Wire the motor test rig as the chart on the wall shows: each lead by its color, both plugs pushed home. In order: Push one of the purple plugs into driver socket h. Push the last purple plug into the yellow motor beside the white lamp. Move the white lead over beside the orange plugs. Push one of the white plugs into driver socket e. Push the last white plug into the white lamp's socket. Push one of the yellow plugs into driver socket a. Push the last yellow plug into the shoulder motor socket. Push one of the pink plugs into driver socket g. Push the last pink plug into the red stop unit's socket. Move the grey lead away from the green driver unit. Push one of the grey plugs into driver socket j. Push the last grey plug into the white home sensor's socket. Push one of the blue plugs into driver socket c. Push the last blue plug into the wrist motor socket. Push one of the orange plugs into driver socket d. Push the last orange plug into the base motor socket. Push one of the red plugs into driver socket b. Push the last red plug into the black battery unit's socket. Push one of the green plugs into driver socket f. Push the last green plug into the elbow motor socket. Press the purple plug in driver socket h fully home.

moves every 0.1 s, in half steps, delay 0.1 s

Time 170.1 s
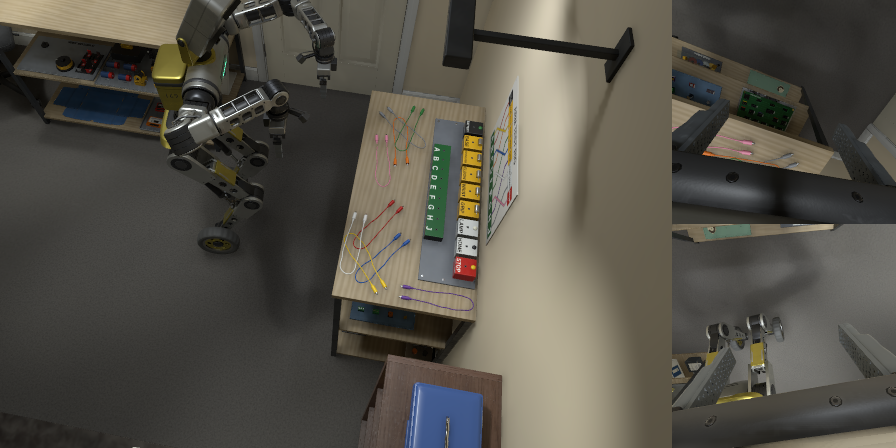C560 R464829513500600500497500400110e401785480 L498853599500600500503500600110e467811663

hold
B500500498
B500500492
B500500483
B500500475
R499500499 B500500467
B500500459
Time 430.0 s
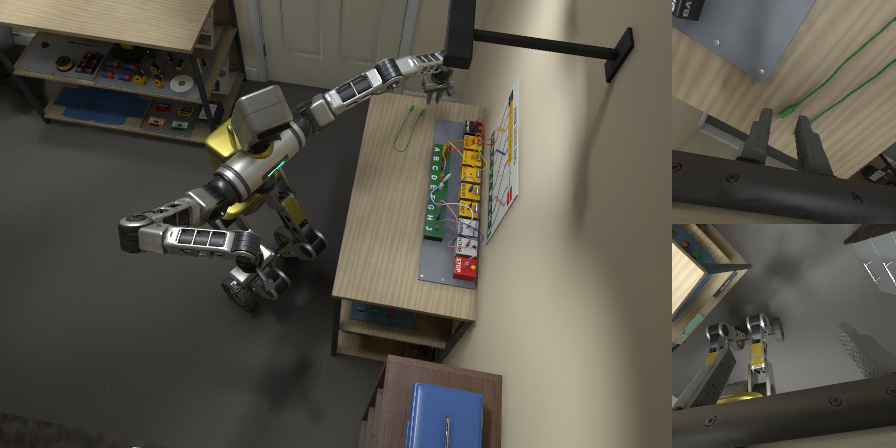C560 R454829390500600500436500423110e384785403 L605883610499600506401500486025e550805566

L483518526540540499500e494464467
L485520525540540496500e494468473
L489520521540540493500e500478465
L494526517537540490500e506492456
L497534514536540489500e514512454
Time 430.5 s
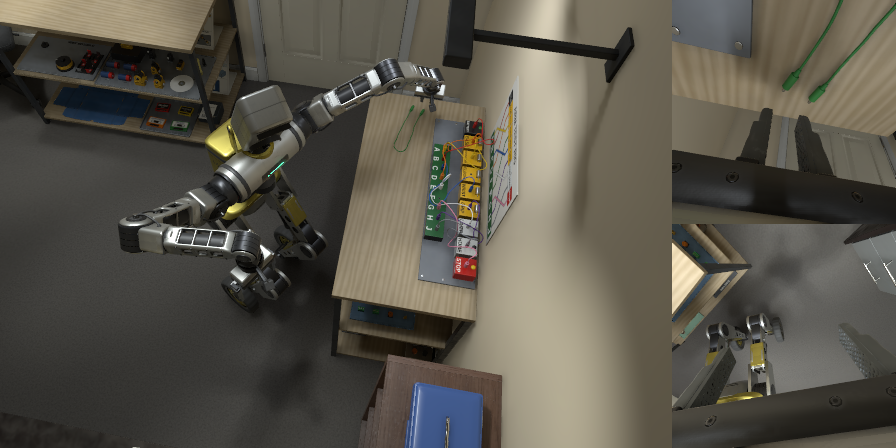C560 R454829390500600500436500423110e384785403 L601888617510591541403500523025e550797557

L500546508533538486500
L500544503524528488500
L500524500512514492500
L501504501503504497500
hold
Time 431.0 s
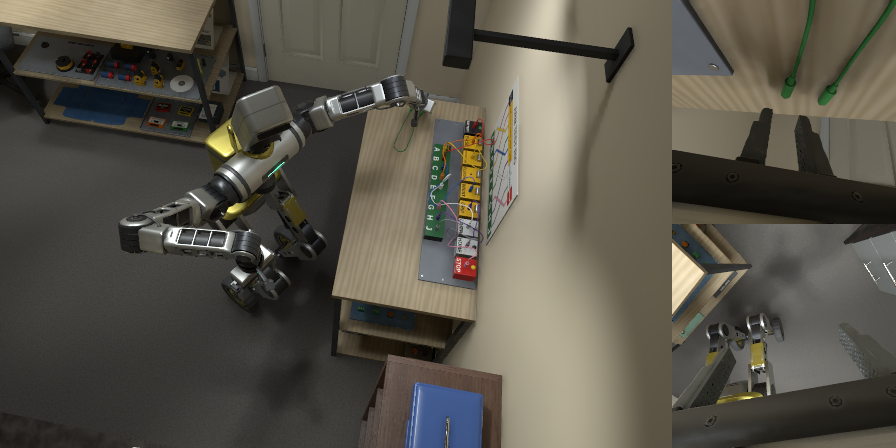C560 R454829390500600500436500423110e384785404 L600898619531577556413500549025e554803547

L500500500
L500512500
L501534504
L501548504
L500546503
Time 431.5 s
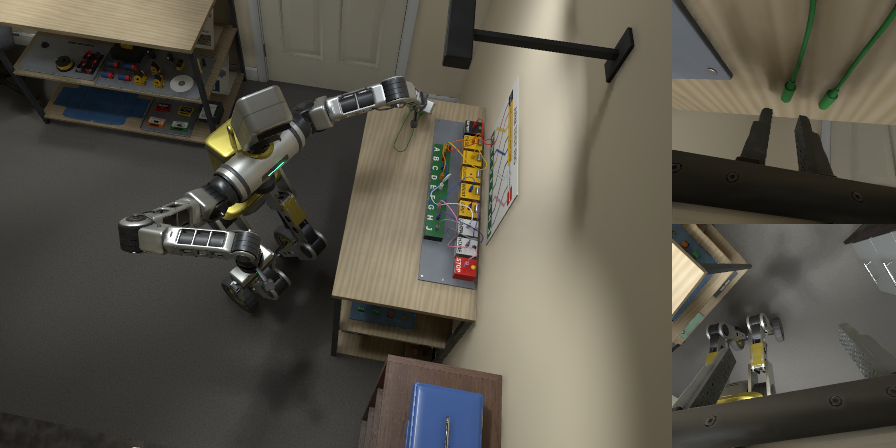C560 R454829390500600500436500423110e384785404 L601901619531577556413500549025e555806548

L501530499
L500514500
hold
hold
L500498500500502500474
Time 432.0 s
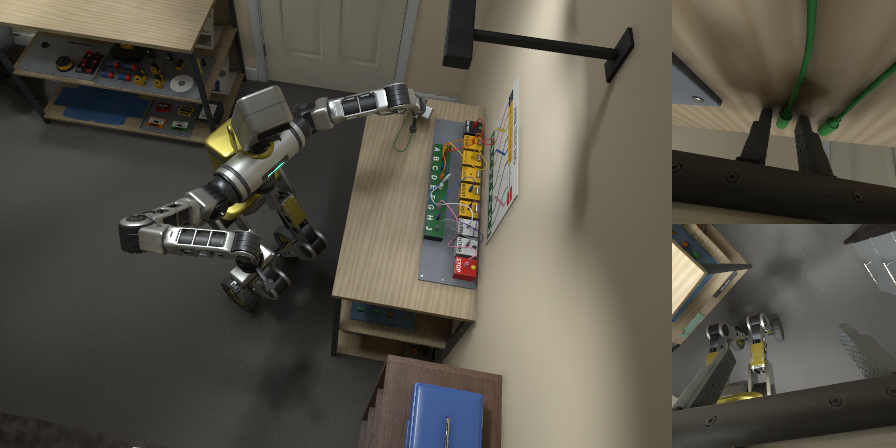C560 R454829390500600500436500423110e384785404 L601908619531577556413500549025e557812548

hold
L500500500500500500500
hold
L500500500
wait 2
L500462494494492503500
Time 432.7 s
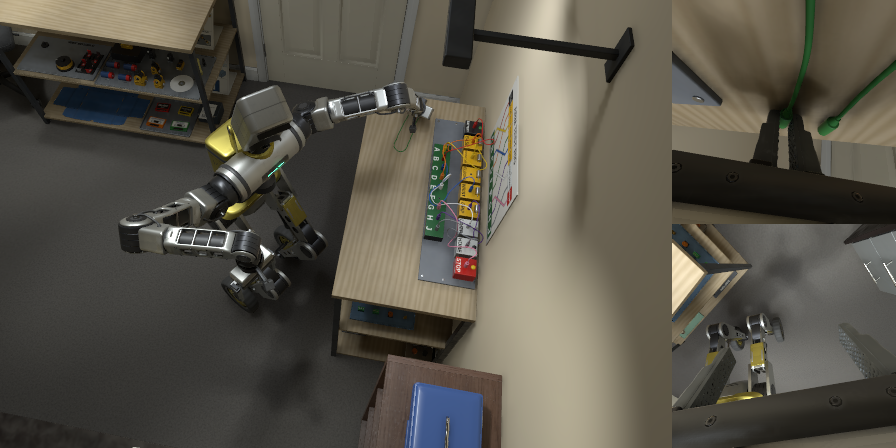C560 R454829390500600500436500423110e384785404 L601907619532577556413500549011e557812548

L499424484486484508500
L500408465476474512500
L502416449468466513500
L505430429463462513500e465442527
L503442415461462511500e468456536
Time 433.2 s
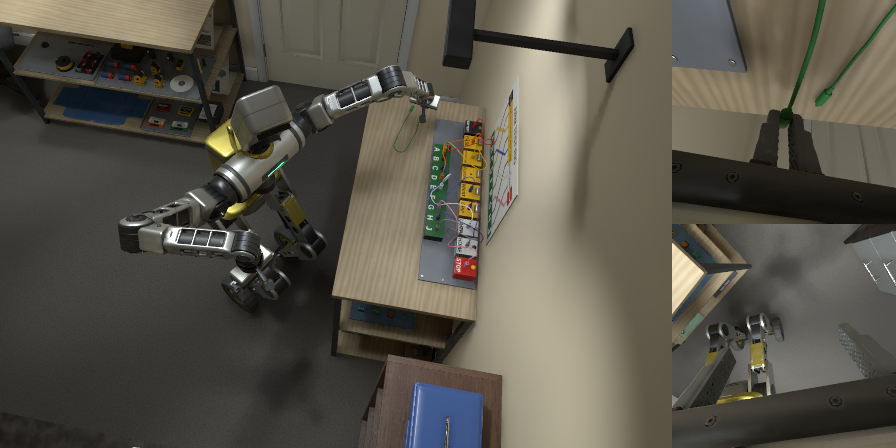C560 R454829390500600500436500423110e384785404 L601891613517587547406500533011e550796551

L502454405461462509500e473470533
L502464400462460506500e478480535
L504472398462460503500e477486543
L504478395459462500500e479490539
L505482394459462497500e482488525
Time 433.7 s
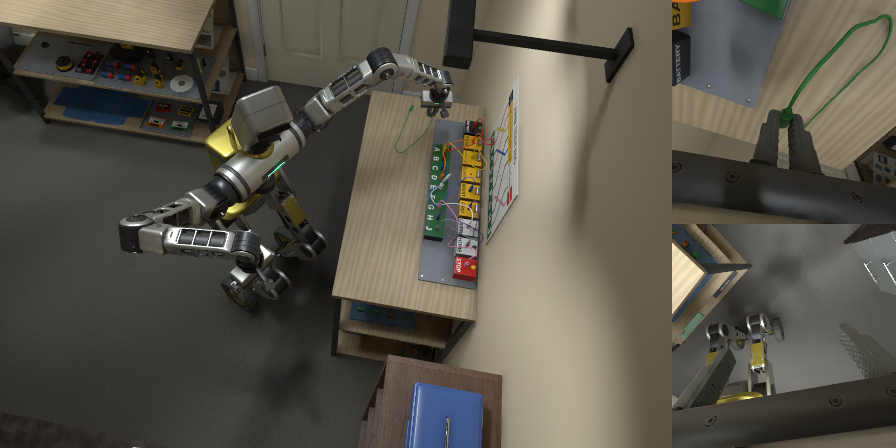C560 R454829390500600500436500423110e384785404 L602879588500599517400500498011e543788560

L505484391461462493500e481488526
L505486391462462492500e476484525
L504488390462462489500e477484519
L505490391462462486500e474486525
L505492391464462482500e475488526
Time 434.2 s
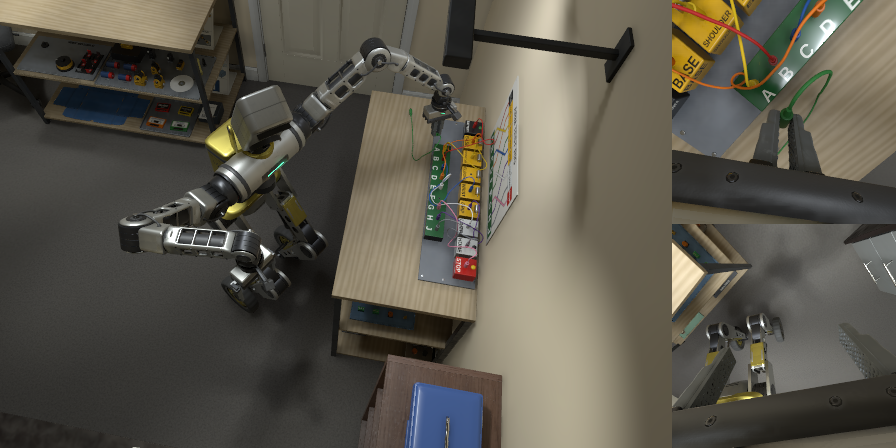C560 R454829390500600500436500423110e384785404 L603875559507598482407500463011e537784566

L505494391465462480500e480486516
L505498391467462479500e487490507
L508506391470462476500e496498501
L508512394471462472500e508508500
L507526398473464471500
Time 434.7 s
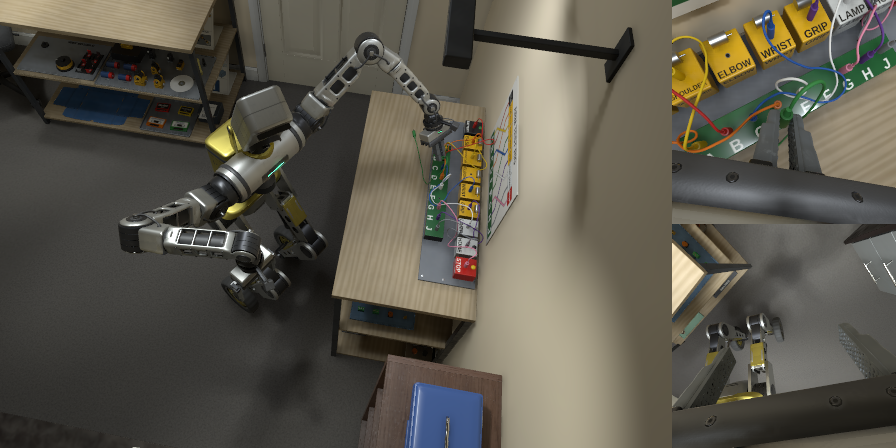C560 R454829390500600500436500423110e384785404 L605874530535585461426500433011e533781569

L506540407476464471500
L504560431480470475500e553582513
L503566459487478480500e552596523
L502546485492488488500
hold
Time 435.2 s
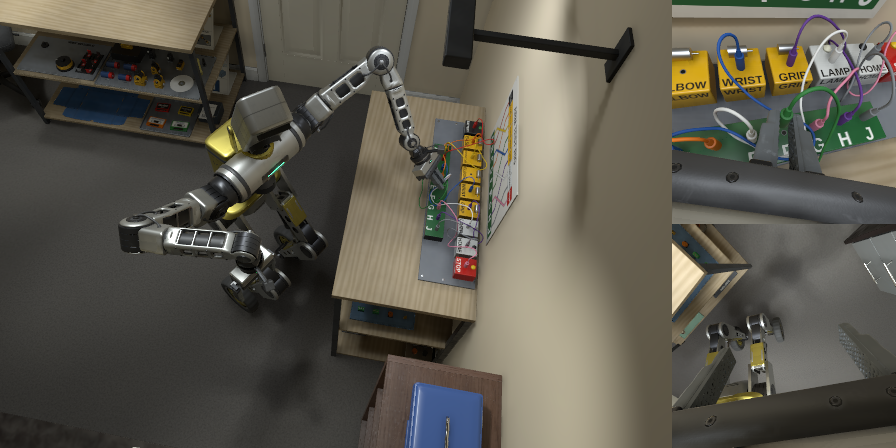C560 R454829390500600500436500423110e384785404 L607884509563567460447500415011e544796570

hold
hold
hold
hold
L494514497
L490526493
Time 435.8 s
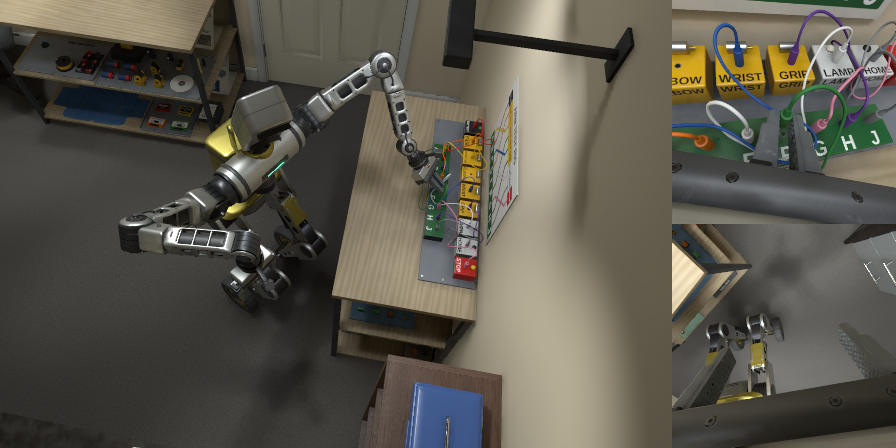C560 R454829390500600500436500423110e384785403 L607888508567563461449499414011e545799572

L493528493
L497522497
L500522500
L500524500
L500526500
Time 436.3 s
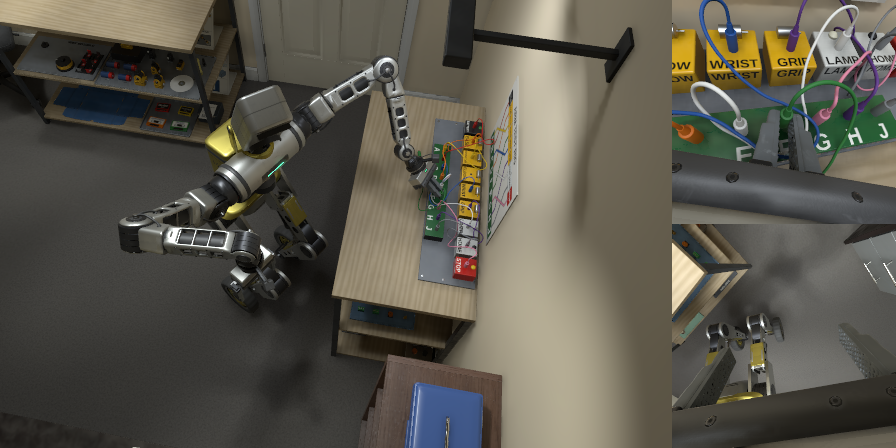C560 R454829390500600500436500423110e384785403 L606894507567563461449500414011e548805571

L500530503
L500528503
hold
hold
L500506503
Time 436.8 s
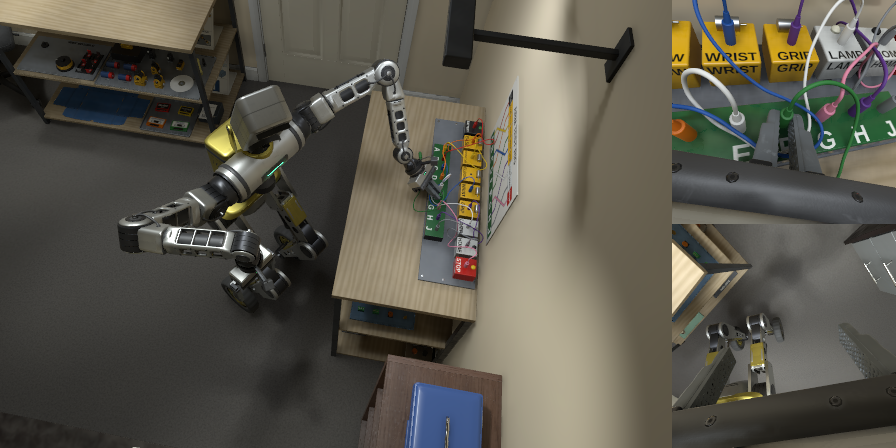C560 R453829390500600500436500423110e384785403 L606897507568562460449500414011e549809572

L500498503
L500496503
hold
hold
L500496503501498499500
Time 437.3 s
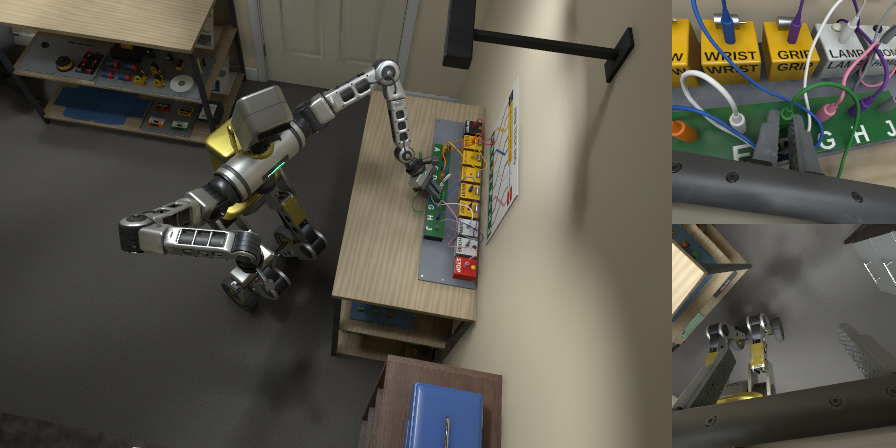C560 R454829390500600500436500423110e384785403 L606897507566563460449499414011e549807571

hold
hold
L498496504500500500515
hold
hold
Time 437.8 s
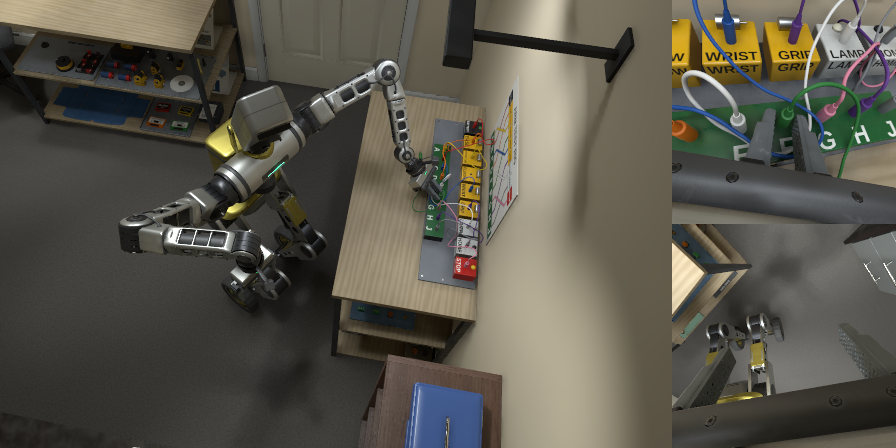C560 R454829390500600500436500423110e384785404 L606897507566563461450499414026e549807571

hold
L497496500
L478474512
L457450524
L438430530505500506500
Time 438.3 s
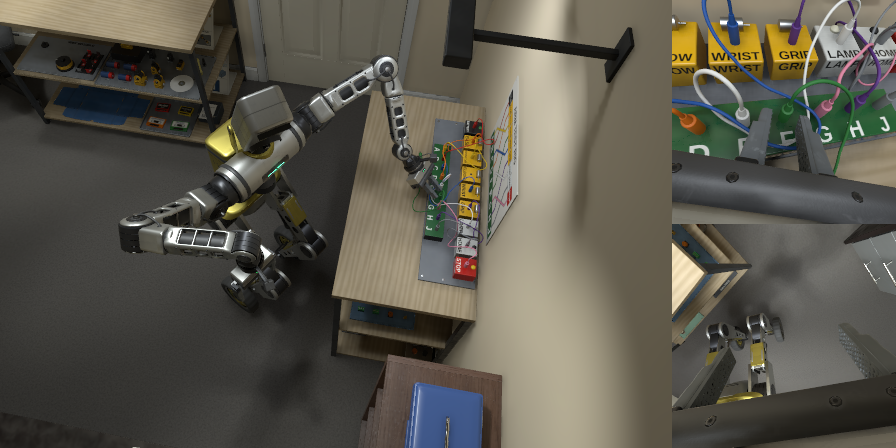C560 R454829390500600500436500423110e384785403 L602893509567563461450499414026e547805573

L427422530511500515500
L419416521515500522500
L418422511515498525500e403368434
L435442503511498520500e420412452
L456464500508500514500e445456485
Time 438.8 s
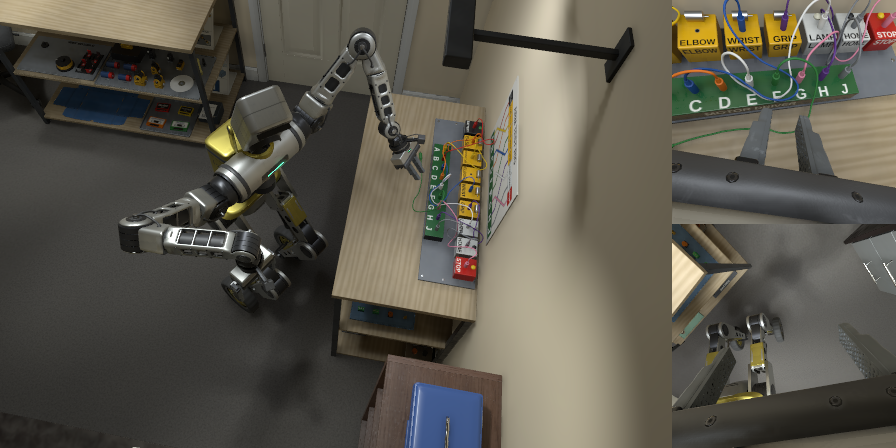C560 R454829390500600500436500423110e384785404 L583872514556576468450500413026e527775568

L469474502507500510500e461482511
L467474500505500509500e468492524
L466474502505500509500e469494526
L463476501507500510500e468496524
L448474502508500514500e462502535
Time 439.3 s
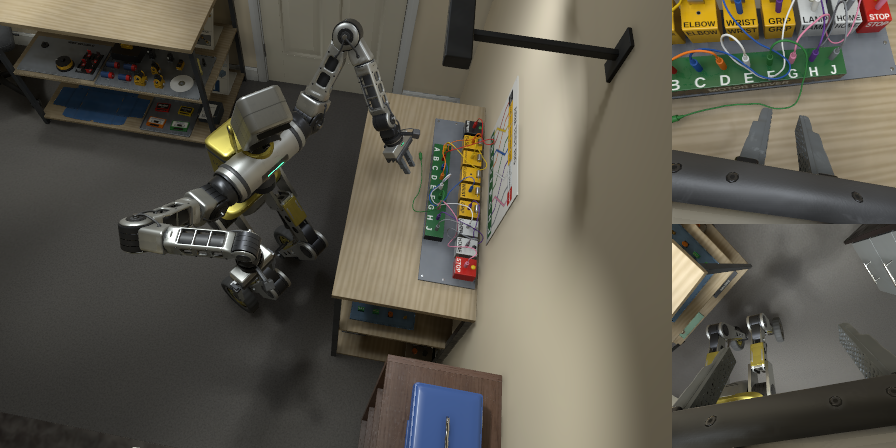C560 R454829390500600500436500423110e384785404 L573865515549582472450500413026e516769570

L435474503509502516500e466512548
L453484503505502512500e482512536
Le497508514
L499502499
L500502500
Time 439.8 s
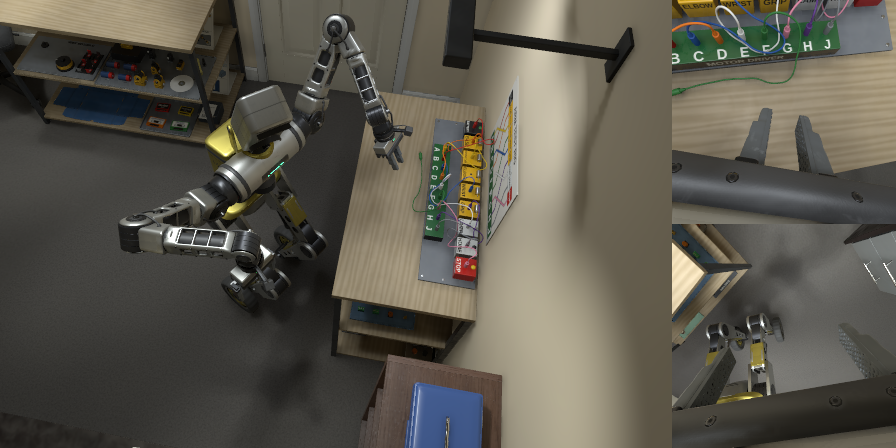C560 R454829390500600500436500423110e384785404 L563861515542588475450500414026e509771578

hold
L501500499
L507496493497502497500
L513490488495504494500
L516484482490506490500
L518478475486508488500
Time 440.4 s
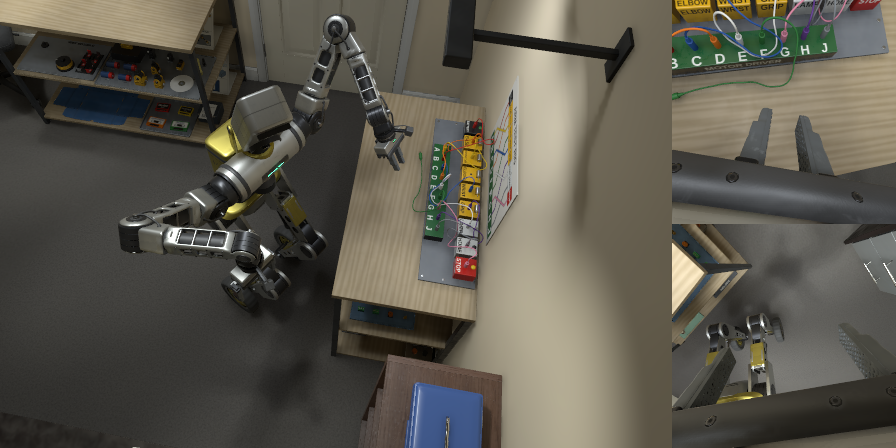C560 R454829390500600500436500423110e384785404 L565860514543586473448499414026e510771578

L521474470484510485500
L524468464479512484500
L523462460478516482500e502508511
L519456455477520481500e501508510
L515450451474522481500e501510513
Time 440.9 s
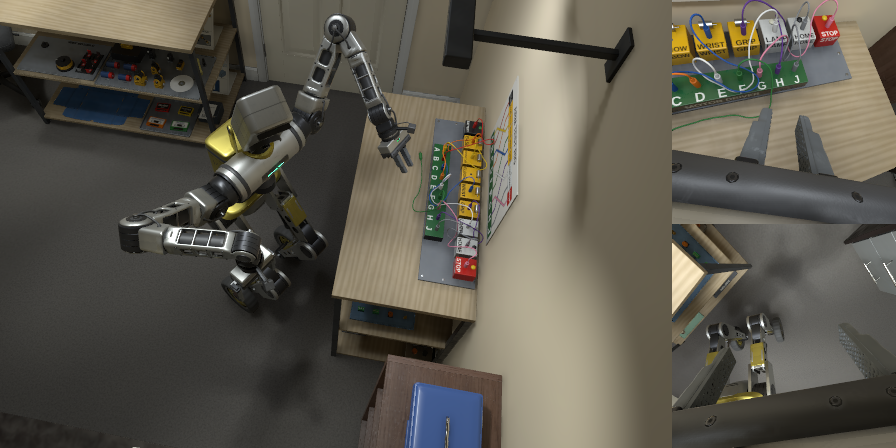C560 R454829390500600500436500423110e384785404 L570852505550574455439494421026e510773581

L505448449472526482500e502514517
L495446450474532483500e504516519
L485446451477536484500e505518520
L475450455477538484500e505520520
L463456460479542487500e505522520
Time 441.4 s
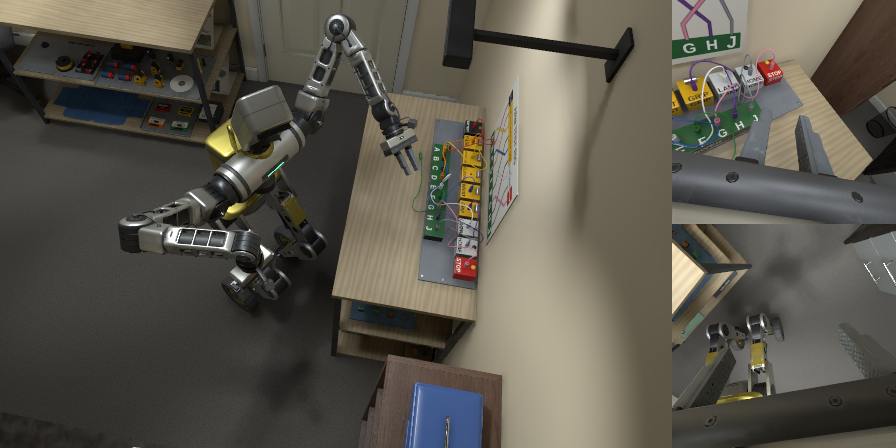C560 R454829390500600500436500423110e384785403 L571839492545553428420489442026e511776585

L450466470486546491500e505522520
L441478481493550493500e506520519
L437490493497550494500e506522519
L436504505504550496500e508522517
L436520519513550496500e508522517
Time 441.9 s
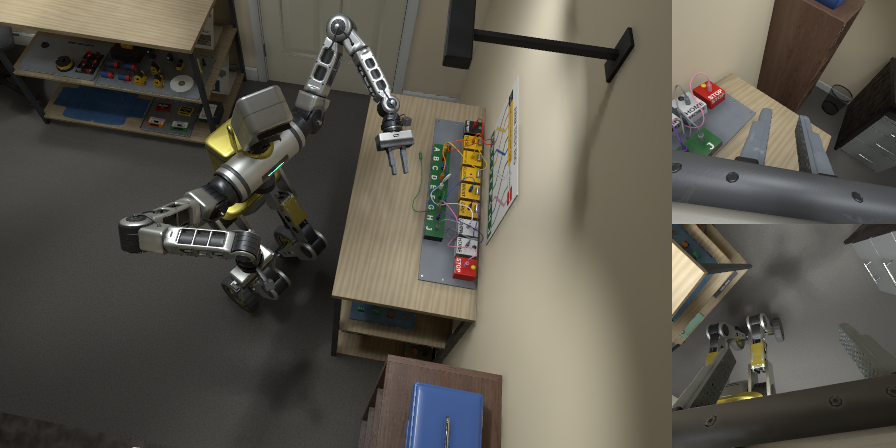C560 R454829390500600500436500423110e384785404 L557831485514540410402492481026e512781590

L441534533521548497500e509522516
L449546548530544497500e509522516
L460554562538538497500e508522514
L473560574543532496500e507522513
L487564586547528495500e508522512
